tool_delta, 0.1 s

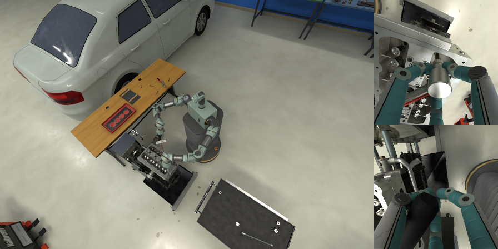R -443 1604 780, -21 97 -8, 94 22 25, 6, tips 0 -12 147, 9 5 147, -9 5 146. L -323 1539 392, -12 98 -15, 28 -11 -95, 15, tips 0 21 146, 11 -6 145, -13 -5 145. Base. Camera 2515, -7 87 49, 100 9 0

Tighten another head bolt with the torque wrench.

R496561494498502516494t499505498i500500499m500500500 L501501499500500516511t501465477i469524468m525524477 B500500500
